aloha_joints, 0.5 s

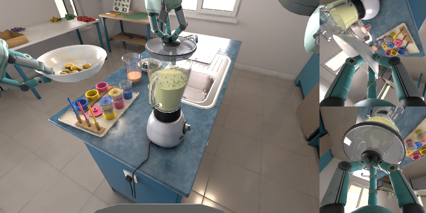R joints 130 0 -112 57 150 -113 28, 595 -25 483, 32 -19 -93, 50 86 0, 4, tips 0 -17 145, 3 5 145, -6 5 145. L joints 80 74 -40 124 126 -96 46, 457 299 428, 59 -41 -69, -57 40 -72, 0, tips 0 6 146, 5 -7 145, -5 -7 146. Torso joints 504. Base. Head 0 43. Camera 110 3 644, 73 0 -68, 0 -100 0
[1.389, 1.288, -0.696, 2.164, 2.207, -1.683, 0.811, 0.00, 0.000, 0.006, 0.146, 0.005, -0.007, 0.145, -0.005, -0.007, 0.146, 2.270, -0.007, -1.952, 1.000, 2.614, -1.977, 0.488, 0.03, 0.000, -0.017, 0.145, 0.003, 0.005, 0.145, -0.006, 0.005, 0.145, 0.504, 0.000, 0.000, 0.000, 0.001, 0.750]

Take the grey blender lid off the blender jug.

[1.501, 1.171, -0.754, 2.220, 2.217, -1.733, 1.030, 0.39, 0.000, -0.029, 0.115, -0.033, 0.019, 0.098, 0.034, 0.020, 0.097, 2.345, 0.217, -1.946, 1.245, 2.598, -1.978, 0.500, 0.33, 0.000, 0.019, 0.119, -0.034, -0.019, 0.098, 0.032, -0.018, 0.100, 0.504, 0.000, 0.000, 0.000, 0.001, 0.750]
